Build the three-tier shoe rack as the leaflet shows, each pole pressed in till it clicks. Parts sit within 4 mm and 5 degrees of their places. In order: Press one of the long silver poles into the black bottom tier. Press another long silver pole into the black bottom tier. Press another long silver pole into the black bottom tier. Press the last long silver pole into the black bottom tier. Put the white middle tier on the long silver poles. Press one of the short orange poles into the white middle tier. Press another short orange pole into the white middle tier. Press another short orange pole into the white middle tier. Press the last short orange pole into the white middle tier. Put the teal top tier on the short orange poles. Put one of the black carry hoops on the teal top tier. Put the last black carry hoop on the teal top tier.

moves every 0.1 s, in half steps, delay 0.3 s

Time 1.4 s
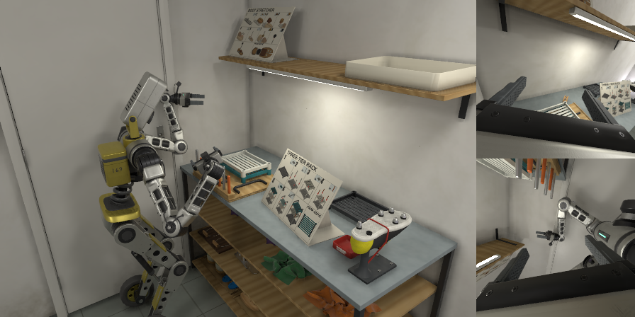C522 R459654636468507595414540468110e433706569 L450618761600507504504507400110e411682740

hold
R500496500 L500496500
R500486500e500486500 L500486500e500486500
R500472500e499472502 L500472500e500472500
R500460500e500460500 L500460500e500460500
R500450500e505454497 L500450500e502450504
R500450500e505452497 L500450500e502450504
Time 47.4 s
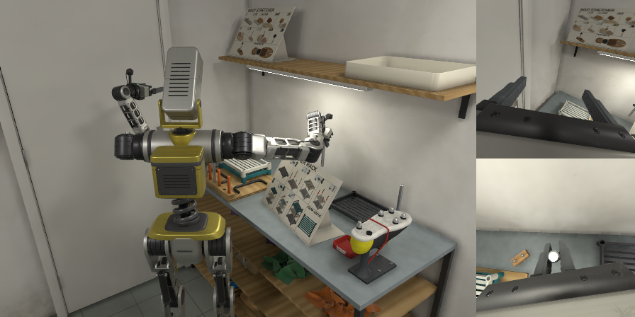C522 R616666685541581543572501431015e574634593 L399584688546507588588507453110e397648644

R585536435500522500500
R584540439500520500500
R581544445500518500500
R563550458500514500500
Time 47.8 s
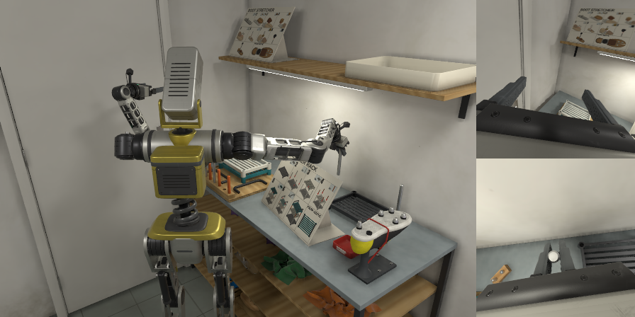C522 R632673673546581537561501421015e576633589 L399584688546507588588507453110e397648644

R542550475
R520536488498502499500
R505518497
R500508500
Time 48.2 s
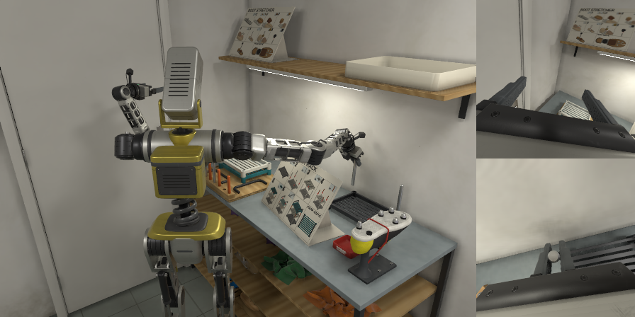C522 R649684662550581531552501414015e575636590 L399584688546507588588507453110e397648644

hold
R499502502
hold
hold
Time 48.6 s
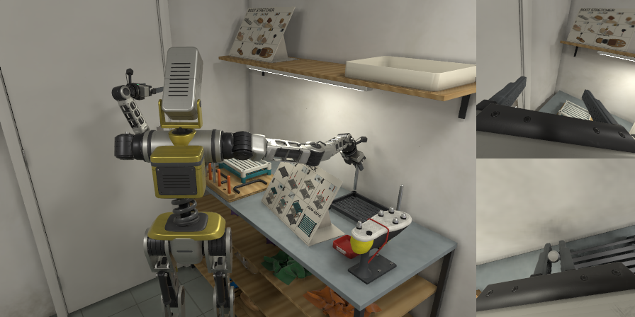C522 R649687662550581531551501414015e574637591 L399584688546507588588507453110e397648644

hold
R500500500
R500502500
R499506502
R499510502
R499512502
R500512500
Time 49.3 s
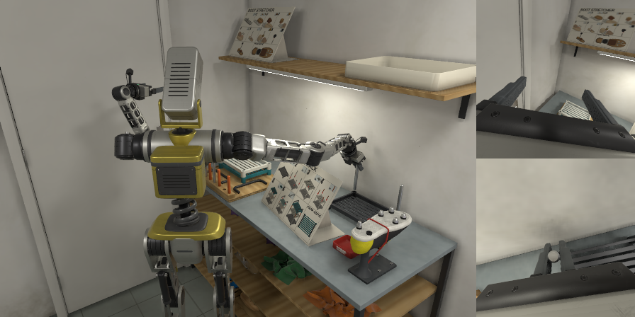C522 R649687662550581531551501414015e574637591 L399584688546507588588507453110e397648644

R500512500
R500512500
R498512499
R498512499
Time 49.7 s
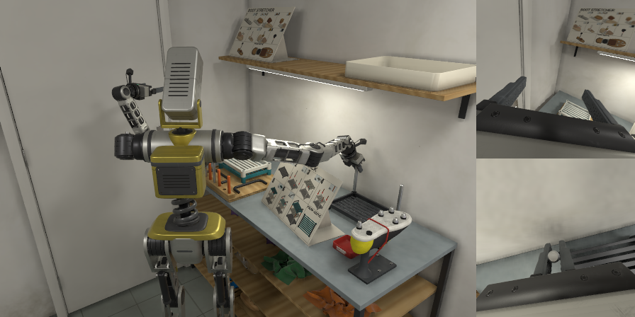C522 R649690662550581531551501414015e574638592 L399584688546507588588507453110e397648644

R500512500
R500510500
R499510502
R500512500
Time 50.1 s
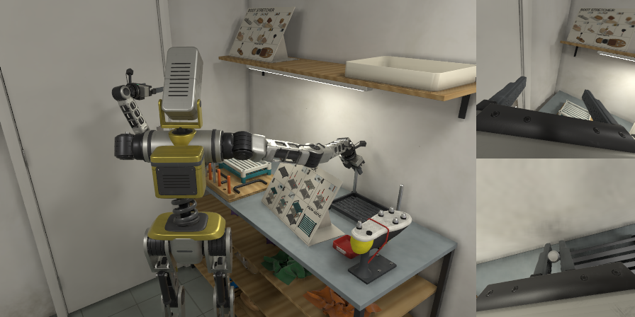C522 R649692662550581531551501414015e573639592 L399584688546507588588507453110e397648644

R500512500
hold
R500504500
R500502500
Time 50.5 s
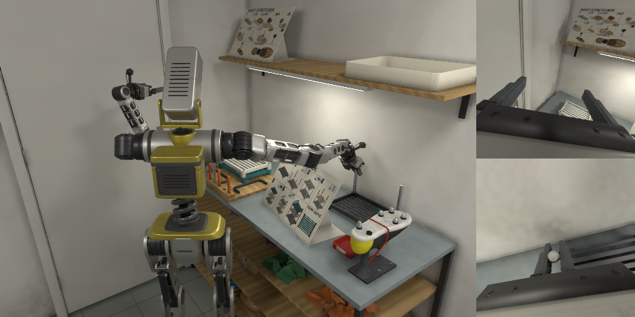C522 R649694662550581531552500414015e573640593 L399584688546507588588507453110e397648644

hold
hold
R500502500500500500527
hold
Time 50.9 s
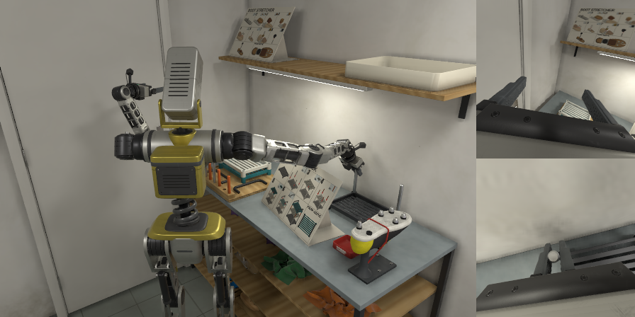C522 R649694662550581531552500414015e573640593 L399584688546507588588507453110e397648644

hold
hold
R500496500
R501476498
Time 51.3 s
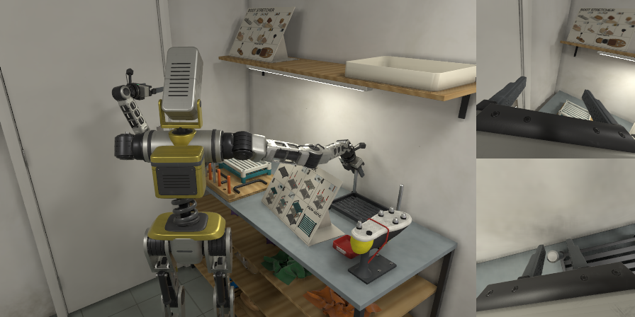C522 R649694662550581531552500414042e573640593 L399584688546507588588507453110e397648644

R501454498e512474489
R499434502
R492426506
R471432520499496502500
R445444535499494502500
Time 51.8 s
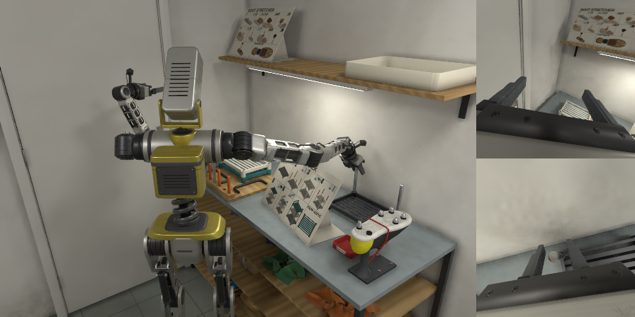C522 R649689662550581531552500414042e574637591 L399584688546507588588507453110e397648644

R424460551500488500500
R412472562500482500500
R409478570499478502500
R411480574497476503500
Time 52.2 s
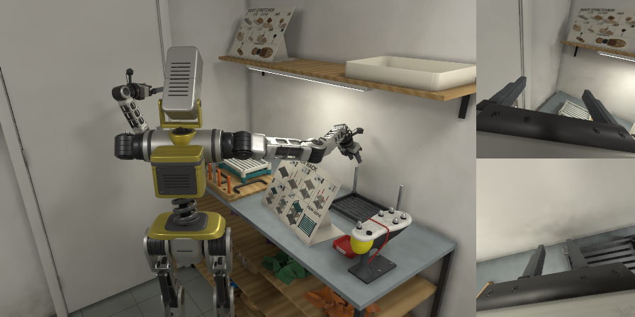C522 R643675666549581531553500416042e576632589 L399584688546507588588507453110e397648644

R412482575497476500500
R411482577497476500500
R409482576497474500500
R409484573499474502500
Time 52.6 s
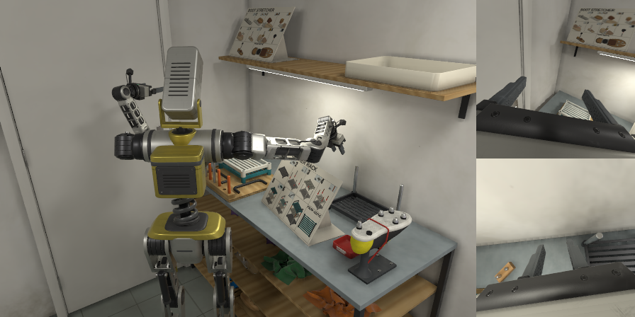C522 R624670681544582538565500424042e574634593 L399584688546507588588507453110e397648644

R406488567499476502500
R401490561499476502500e477500541
R394492550497474500500
R391496537498474499500
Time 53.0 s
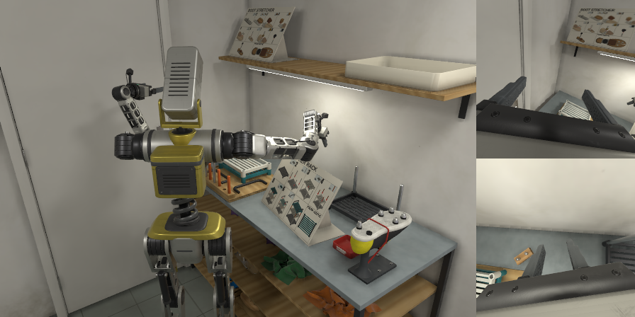C522 R605666697536582544578499438042e569636604 L399584688546507588588507453110e397648644

R387502524499476502500
R385506511499476502500
R383510497499474502500
R385514486499476502500
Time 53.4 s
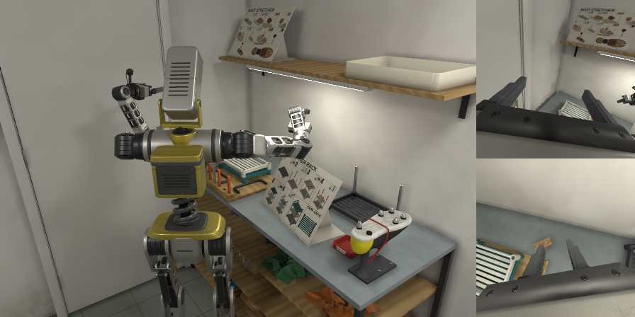C522 R583664708527583548588498453042e565637611 L399584688546507588588507453110e397648644

R386518478496476502500
R385518476496474502500
R387518474499474502500e494512501
R388518472499476502500
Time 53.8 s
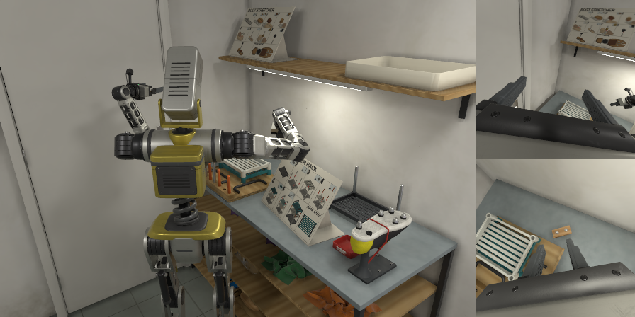C522 R558666708518584552595498470042e563641612 L399584688546507588588507453110e397648644

R388516472497476500500
R387516474497474500500
R385514476496474502500
R385514476497474503500
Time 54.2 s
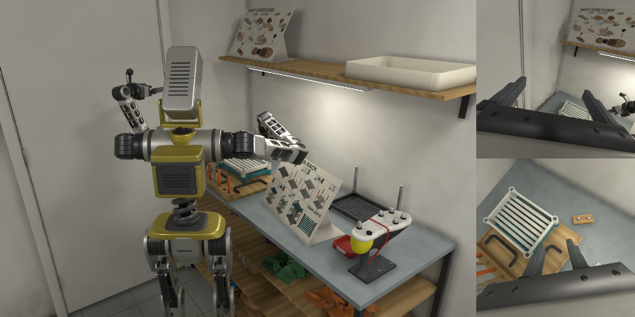C522 R531670702507585553599498490042e560645613 L399584688546507588588507453110e397648644

R384512477499476502500
R385514476497476500500
R386512478497476500500e455512536
R387516477499478502500
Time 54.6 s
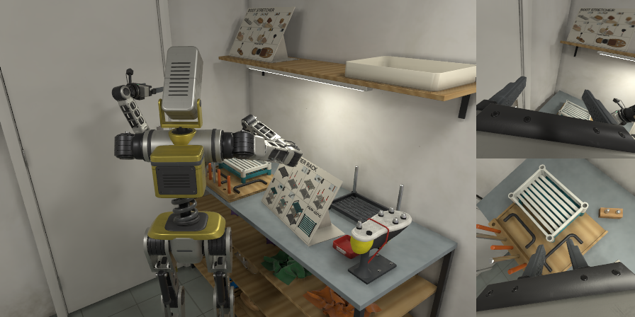C522 R509673697497586552600499507042e555649617 L399584688546507588588507453110e397648644

R390518479499482502500
R399522484499486502500
R424526495
R451530503500498500500
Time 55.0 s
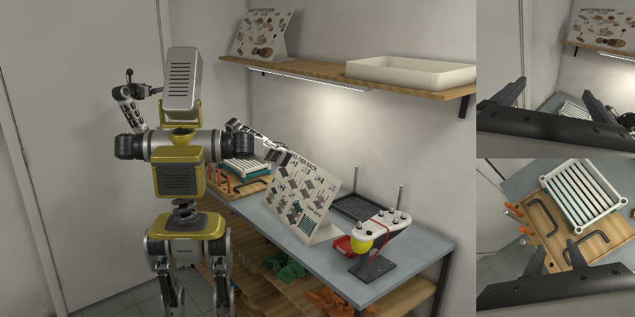C522 R484676692489586549597499524042e545652624 L399584688546507588588507453110e397648644

R476522507
hold
hold
hold
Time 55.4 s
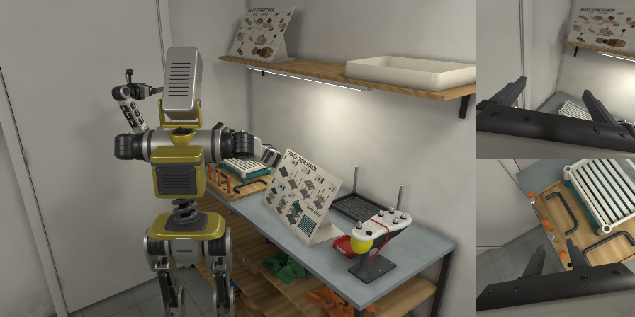C522 R468682691485587548596500530042e534656629 L399584688546507588588507453110e397648644

R497518510
R492538519
R490552525
R490554528
R491550526
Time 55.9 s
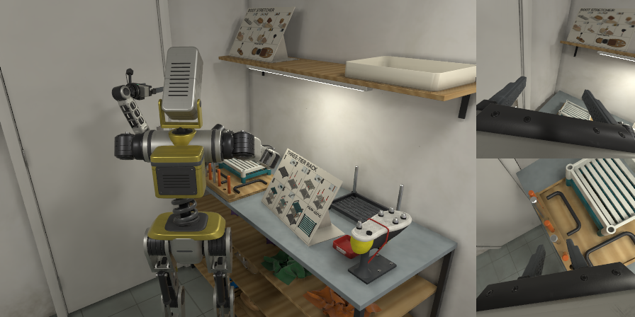C522 R467684692485586548596500530042e533657629 L399584688546507588588507453110e397648644

R492540522
R495522512
R499508504
hold
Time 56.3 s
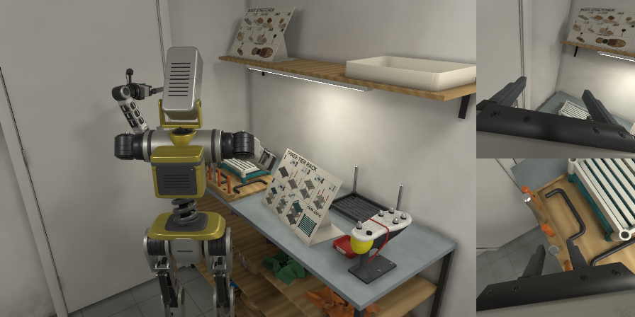C522 R464696698485587548596500530042e528660629 L399584688546507588588507453110e397648644

R500500500500500500460
R500500500500500500460
R500500500500500500466
hold
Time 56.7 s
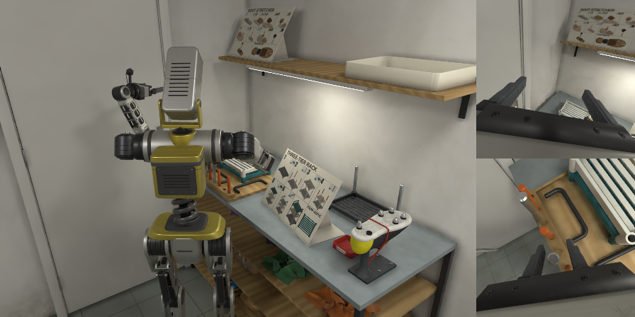C522 R464698699485587548596500530042e528661629 L399584688546507588588507453110e397648644

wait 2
R500478500
R501454498
R506436499e510470516
R516430500
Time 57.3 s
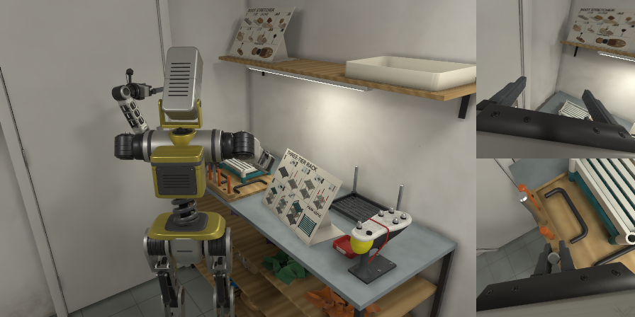C522 R464698699485587548596500530015e528660629 L399584688546507588588507453110e397648644

R544428497500502500500
R572430494500504500500
R591436490500506500500
R596442484498510499500
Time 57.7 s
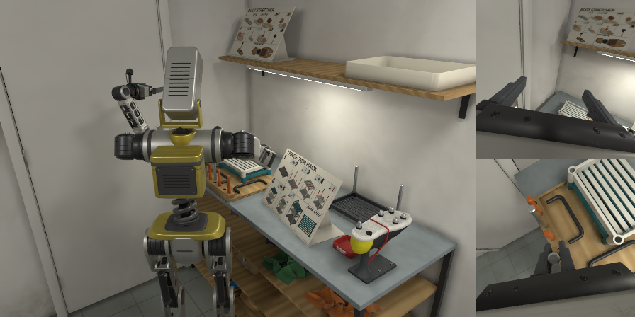C522 R465686699485586548596500530015e530656631 L399584688546507588588507453110e397648644

R597446474498512499500
R595448467500514500500
R594450458499514502500
R592450451499516502500
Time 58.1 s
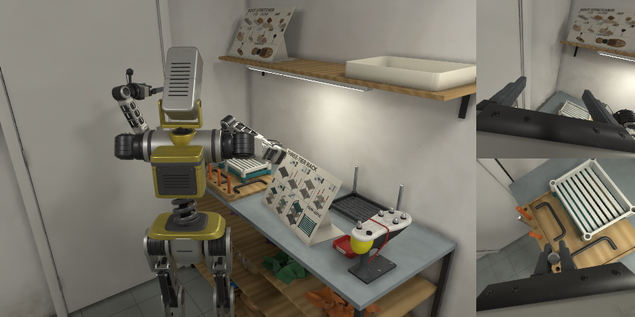C522 R486671696488587549597500524015e546649626 L399584688546507588588507453110e397648644

R587450445498516499500
R584452439498516499500e561464442
R582452438500514500500
R583450437500514500500
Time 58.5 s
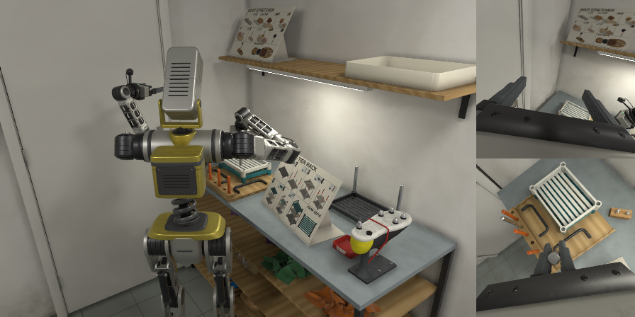C522 R503661688492586550599500515015e556645618 L399584688546507588588507453110e397648644

R581450437498516499500
R581450437497516500500
R582448438499514502500
R585448438500514500500
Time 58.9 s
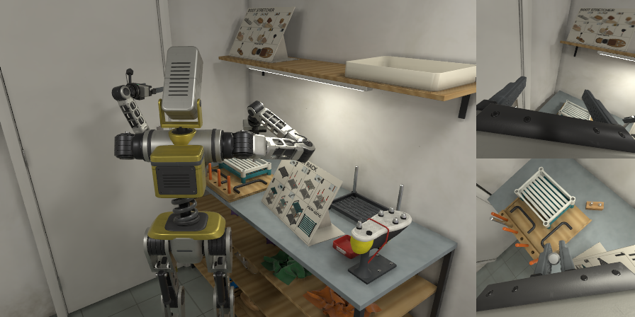C522 R521650675498586551600500504015e569637604 L399584688546507588588507453110e397648644

R585450438500516500500
R584452439500516500500e510398368
R585454441500514500500e490398367
R589456439500514500500
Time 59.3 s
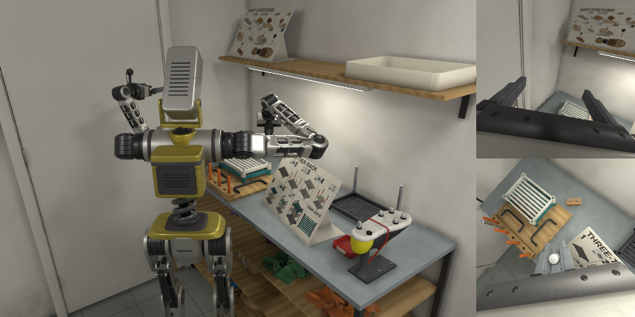C522 R538639661504586550600500493015e578625585 L399584688546507588588507453110e397648644

R592462439500516500500
R593468437500516500500
R595476435498516499500
R595482435498514499500
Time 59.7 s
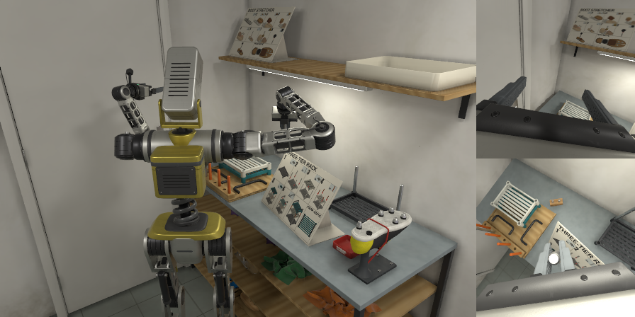C522 R556629648509586550598500483015e576605557 L399584688546507588588507453110e397648644

R595494435498514499500
R595504435500516500500
R593518434500516500500
R589532436498516499500
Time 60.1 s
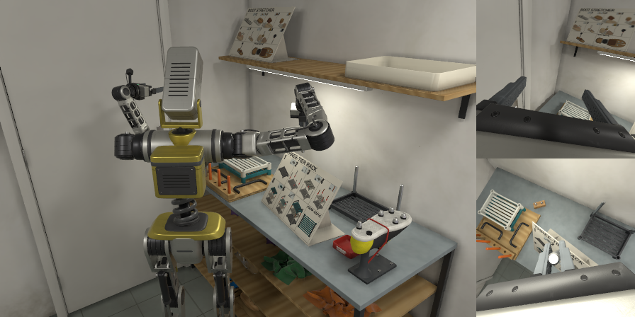C522 R579623633515586548596500471015e567599537 L399584688546507588588507453110e397648644

R585546438498516499500
R580556441500514500500
R575566443500514500500
R571572445498516499500
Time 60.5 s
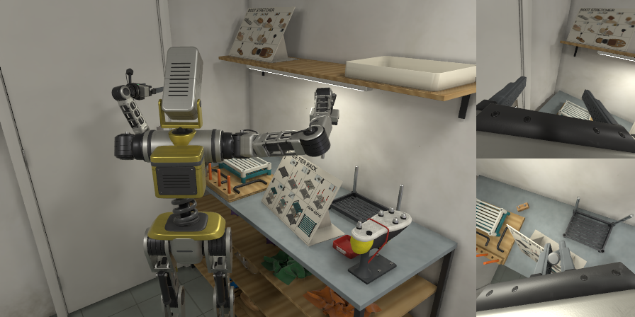C522 R598629619520587546592500460015e562602528 L399584688546507588588507453110e397648644

R569574448498516499500
R568576449500514500500
R568578449500514500500
R569578448498516499500
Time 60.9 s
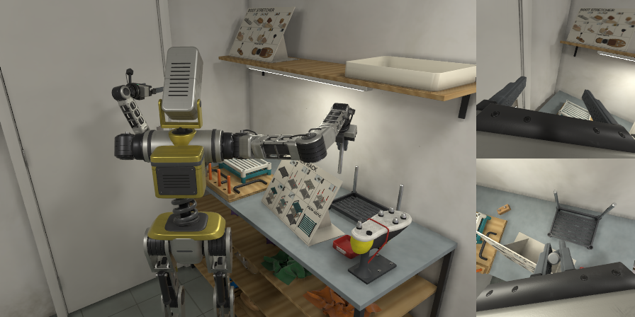C522 R612641608524587544587500452015e560605524 L399584688546507588588507453110e397648644

R569578451498514499500
R567578454500512500500
R561582457500512500500
R555586462
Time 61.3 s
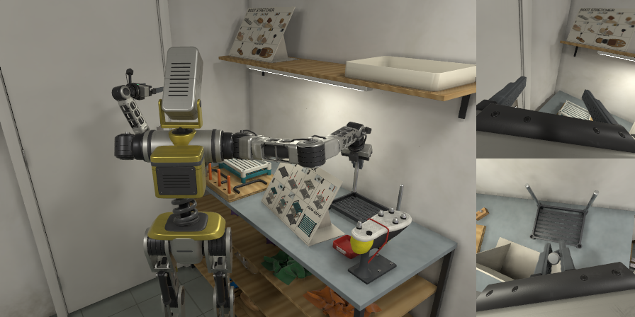C522 R627658597529587541582500442015e560609523 L399584688546507588588507453110e397648644

R539584475500506497500
R521572487
R509546495
R503522497
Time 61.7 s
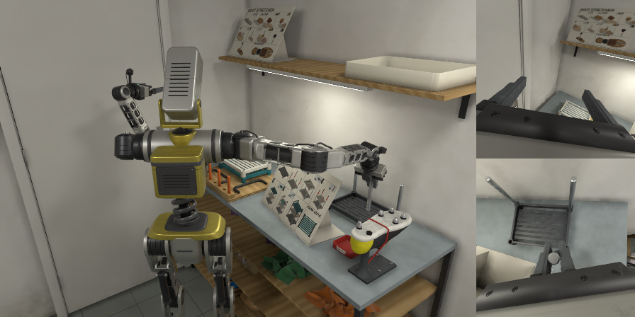C522 R640676588531587539577500437015e564616527 L399584688546507588588507453110e397648644

R500508500
hold
R500502500
hold
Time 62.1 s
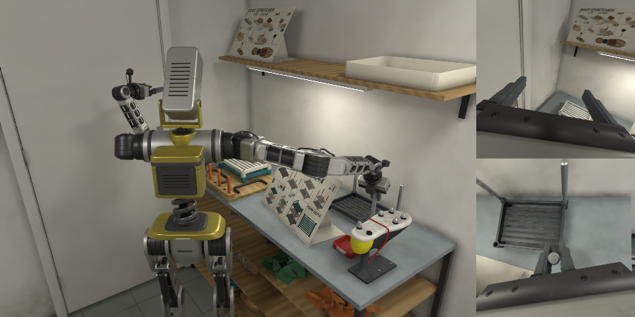C522 R643687586533586538576499435015e565621529 L399584688546507588588507453110e397648644

hold
hold
hold
R500506500502500501500
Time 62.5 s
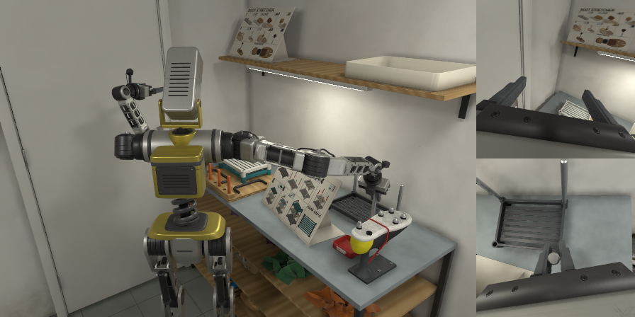C522 R643687586533586538576500435015e565621529 L399584688546507588588507453110e397648644

R500510500
R499510502
R500510503499502502500
R502510501
R500512500
R500510500
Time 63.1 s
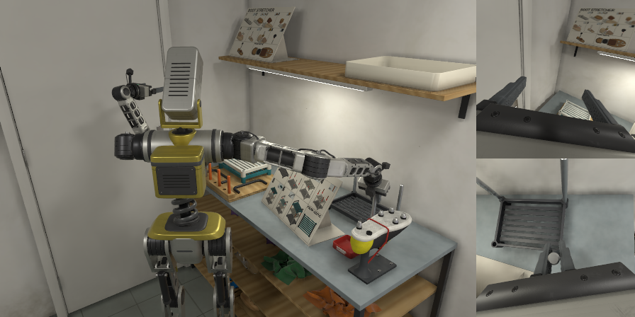C522 R643689586532586539576500435015e566622529 L399584688546507588588507453110e397648644

R500510500
R500510500
R500512500
R500510500
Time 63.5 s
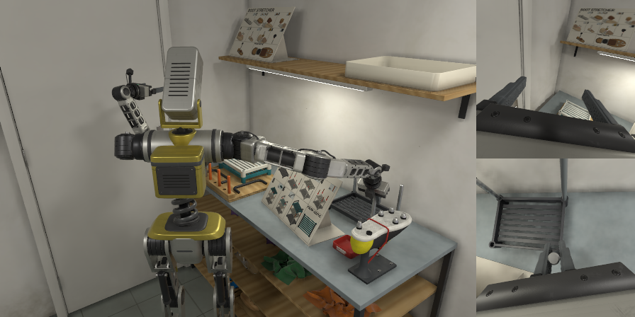C522 R643691586532587538576501435015e566623530 L399584688546507588588507453110e397648644

R500510500
R500510500
R500510500
R500510500
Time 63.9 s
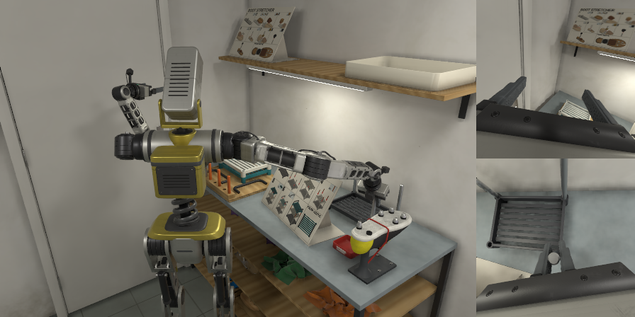C522 R643694586532587538576501435015e566624531 L399584688546507588588507453110e397648644

hold
R501502498502500501500
R501500498
hold
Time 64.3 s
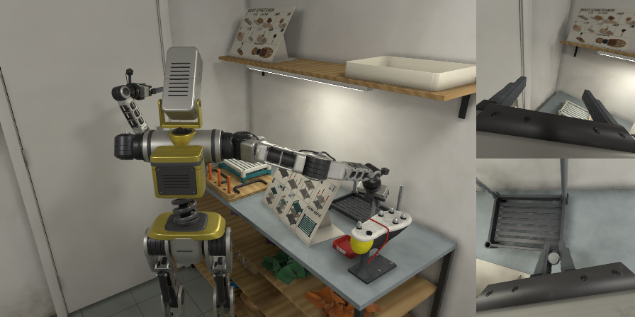C522 R643695586533587538576500435015e567624531 L399584688546507588588507453110e397648644

hold
hold
hold
R500500500502500501527
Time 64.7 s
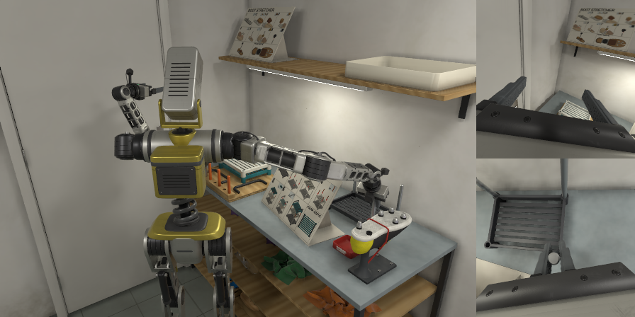C522 R643695586533587538576500435015e566624531 L399584688546507588588507453110e397648644

hold
hold
hold
R500488500
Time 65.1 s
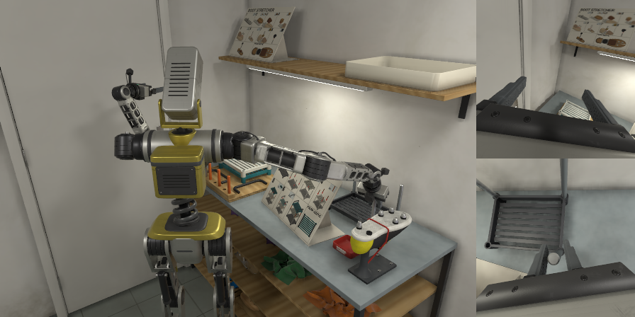C522 R643695586532586538576501435042e566624531 L399584688546507588588507453110e397648644

R500468500
R499446502
R496430502
R487420510
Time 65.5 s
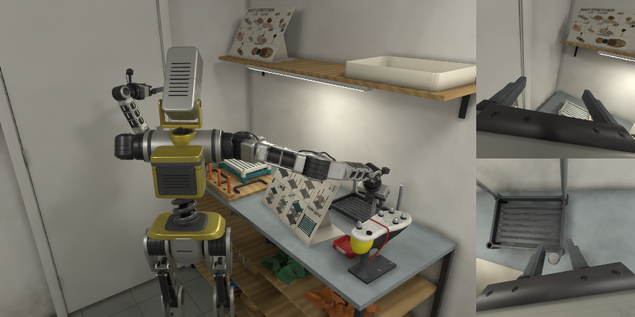C522 R643693586532586539576501435042e566624530 L399584688546507588588507453110e397648644

R471416523500498500500
R451418537500494500500e486466483
R435428547499492502500e482472480
R426438553497488500500
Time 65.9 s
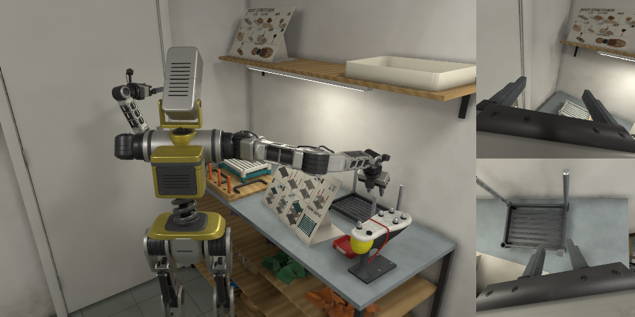C522 R641678587532586539576501435042e565618528 L399584688546507588588507453110e397648644

R422446557500486500500
R418456559499484502500
R414460561499484502500
R412464562499484502500
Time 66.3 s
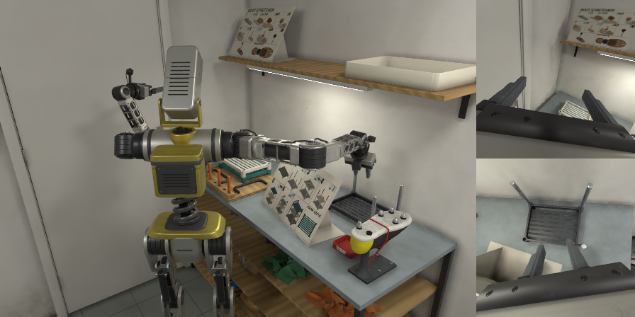C522 R627663597530587540580500440042e561611524 L399584688546507588588507453110e397648644

R411470561499484502500
R409476563499484502500
R410482566497484500500
R411486567497484500500
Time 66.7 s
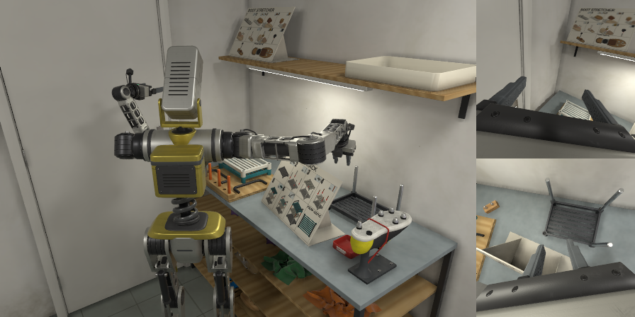C522 R607654612524588542587500451042e561606525 L399584688546507588588507453110e397648644

R410490568499482502500e528504541
R412494570499482502500e533510548
R412498570499484502500e536510560
R413502571499484502500e538512570
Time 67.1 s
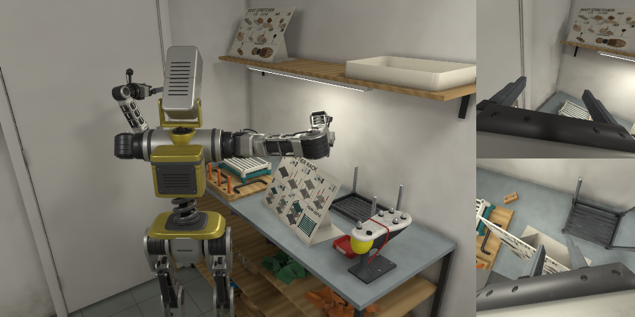C522 R590651624520588542592499460042e564604529 L399584688546507588588507453110e397648644

R412506570499484502500e538520580
R412508570500484500500
R410510566498484499500
R408512561497484500500
